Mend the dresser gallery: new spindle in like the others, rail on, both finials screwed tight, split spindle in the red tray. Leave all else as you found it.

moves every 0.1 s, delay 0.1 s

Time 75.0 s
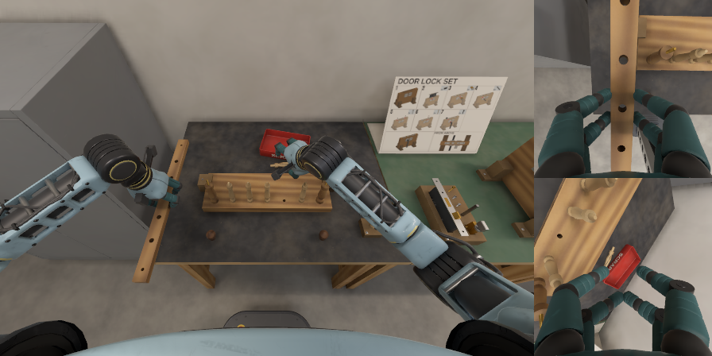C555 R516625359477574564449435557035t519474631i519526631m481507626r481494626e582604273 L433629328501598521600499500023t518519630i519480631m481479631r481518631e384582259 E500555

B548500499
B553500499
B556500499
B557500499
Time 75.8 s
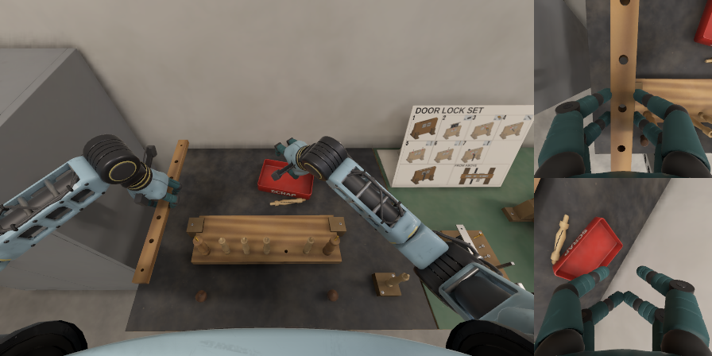C555 R516625358477574563449436557035t519474631i519526631m481507626r481494626e582604271 L433629327501598520600499499023t518519630i519480631m481479631r481518631e384581256 E500555

B538500499
B529500500
B520500500
B510500500
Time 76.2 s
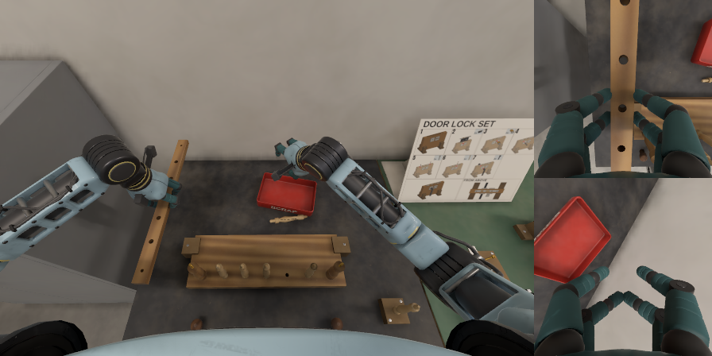C555 R516625357477574563449436557035t519474631i519526631m481507626r481494626e583604270 L433629326501598520600499499023t518519630i519480631m481479631r481518631e383581255 E500555

hold
hold
R496514483490504503500t500497500i500503500m500522505r500478505
R491531470480508506500
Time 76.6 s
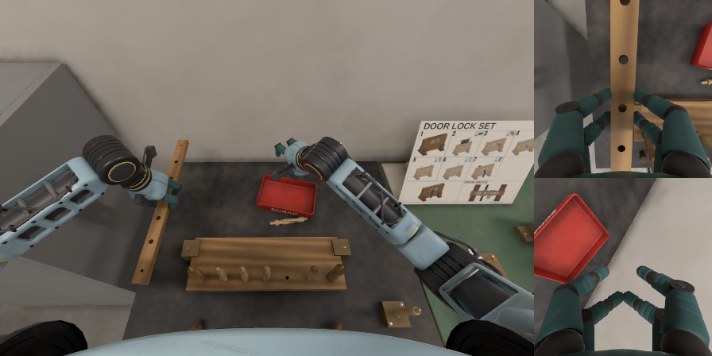C555 R516625357477575562450436558036t519474631i519526631m481509627r481492627e582604272 L433629327501598521600499499023t518519630i519480631m481479631r481518631e384581257 E500555

R487545458472512508500
R486549452468514507500
R486550448467515506500
R486551448467516504500
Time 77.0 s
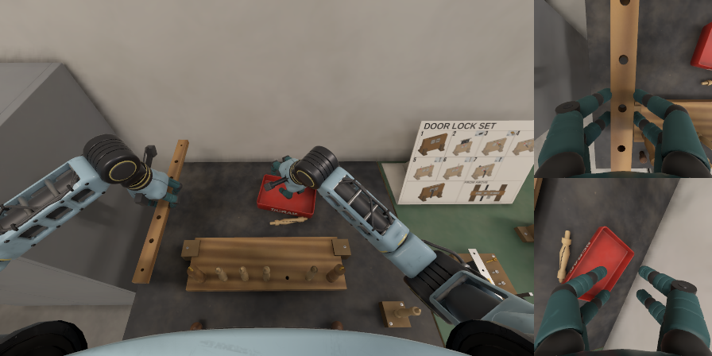C555 R512640343478589540464455582041t519472631i519528631m481528631r481473631e577608267 L433629327501598520600499500023t518519630i519480631m481479631r481518631e384582257 E500555

R487554454471515503500
R489554462475513501500
R493543474483508501500
R496528485
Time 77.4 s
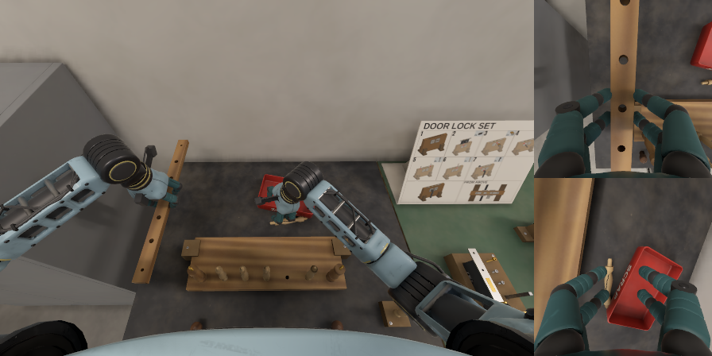C555 R508658330479597515479481596041t519471631i519528631m481528631r481472631e570611264 L433629327501598521600499500023t518519630i519480631m481479631r481518631e384582257 E500555

R499515492
R500507496499501500500
hold
hold
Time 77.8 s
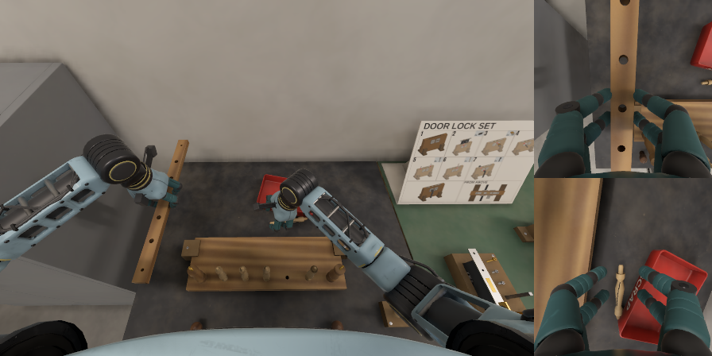C555 R507661328479597513480482596041t519471631i519528631m481528631r481472631e569612263 L433629327501598521600499500023t518519630i519480631m481479631r481518631e384582257 E500555

Lt501478491
hold
hold
hold
R502505500t500505500i500494500m500495500r500505500
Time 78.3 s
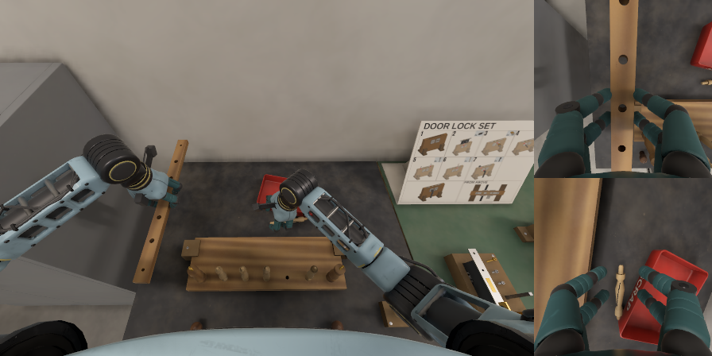C555 R507661328479597513480482596041t519472631i519528631m481528631r481472631e569612263 L433629327501598521600499500023t519519630i519480631m481479631r481519631e384582257 E500555

R502511500501499500500
R502516500t500505500
R502519500501498500500t500505500i500494500m500496500r500504500
R502518500t500505500m500496500r500504500
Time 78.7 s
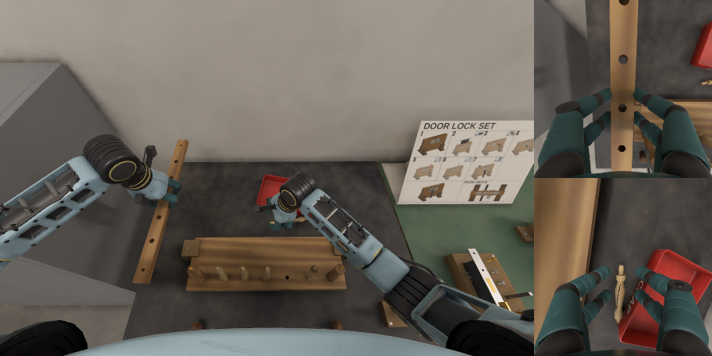C555 R508665329479597514479482596029t519477631i519522631m481523631r481477631e569612263 L433629327501598521600499500023t519519630i519480631m481479631r481519631e384582257 E500555

R502517500501499501500t500501499i500499499m500498500r500501500
R502515500t500507498i500490497m500490498r500510498
R501514500t500501500i500499500m500498500r500502500
R501513500t500506498i500490497m500491497r500509497
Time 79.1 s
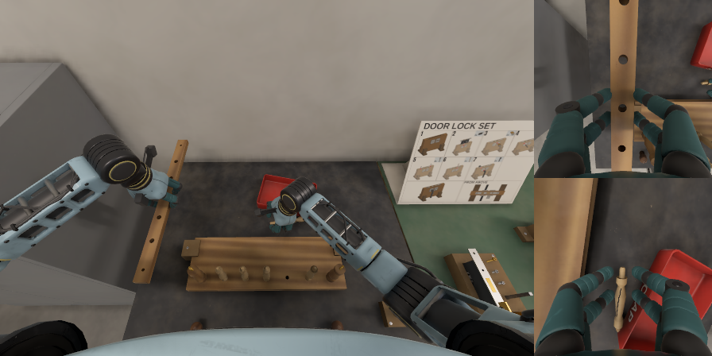C555 R508670329479597514478481596017t519483630i519516630m481517630r481483630e568612262 L433629327501598521600499500023t519519630i519480631m481479631r481519631e384582257 E500555

R501513500t500498501i500503501m500502501r500498501
R501512500
R501512500
R501509500
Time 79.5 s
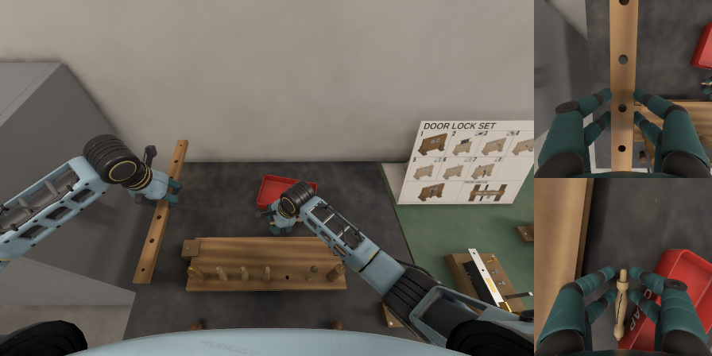C555 R508675330479597514478481596021t519481631i519518631m481518631r481482631e568612262 L433629327501598521600499500023t519519630i519480631m481479631r481519631e384582257 E500555

hold
hold
R501501499r500499500
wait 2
Rm500492500r500500501
Rm500486495
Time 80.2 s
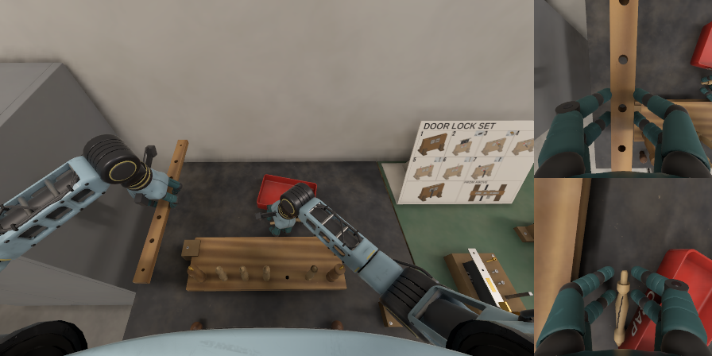C555 R508676330479597514478481596021t519481631i519518631m481519631r481482630e567612262 L433629327501598521600499500023t519519630i519480631m481479631r481519631e384582257 E500555

Rm500486495r500512497
Rm500486494r500513495
Rm500487493
Rr500511496
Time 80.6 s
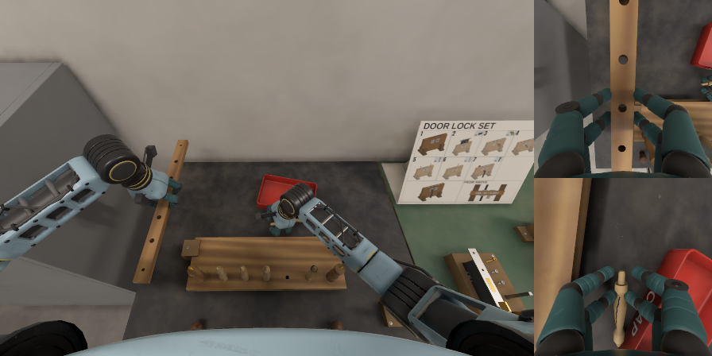C555 R508676330479597514478481596021t519481631i519518631m481509628r481485630e567612262 L433629327501598521600499500023t519519630i519480631m481479631r481519631e384582257 E500555

hold
Rm500488494
hold
hold
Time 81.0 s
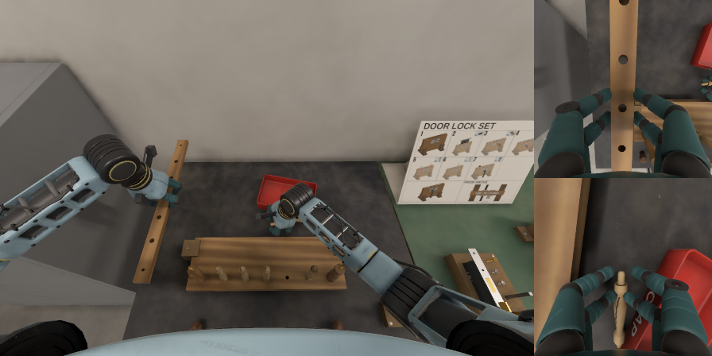C555 R508676330479597514478481596021t519481631i519518631m481508628r481484630e567612262 L433629327501598521600499500023t519519630i519480631m481479631r481519631e384582257 E500555

hold
hold
Lt499479492
R500500500
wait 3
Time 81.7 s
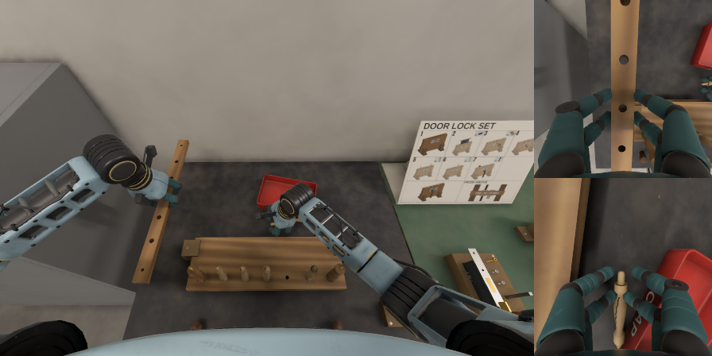C555 R508676330479597514478481596021t519481631i519518631m481507627r481484630e567612263 L433629327501598521600499500023t518520631i519480631m481480631r481519631e384582257 E500555

R501497498
R501492497
R501486496
R501480496
